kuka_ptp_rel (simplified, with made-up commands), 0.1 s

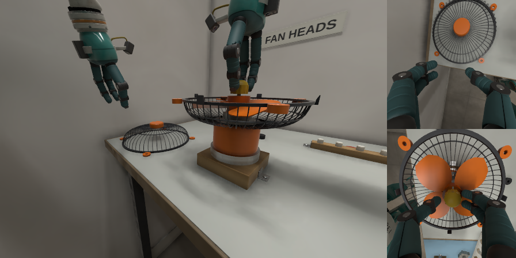R joints 123 41 -72 92 104 -95 102, 472 6 183, 1 1 -100, 92 -38 1, 39, tips 0 -29 146, 12 27 147, -12 27 147. L joints 92 94 -56 122 -93 85 -61, 484 318 147, 31 6 -95, -38 -90 -18, 53, tips 0 35 145, 12 -35 147, -12 -34 146. Torso joints 409. Base. Head 15 16. Camera 189 24 165, 93 25 -27, 26 -97 0

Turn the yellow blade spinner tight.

R: PTP_REL {A1 -0.63, A2 -0.46, A3 0.95, A4 -0.30, A5 -0.56, A6 -1.05, A7 -11.50}
R: GRIP(39.1)
L: PTP_REL {A1 -0.03, A2 0.05, A3 0.00, A4 0.00, A5 0.02, A6 -0.05, A7 -0.04}
L: GRIP(53.6)
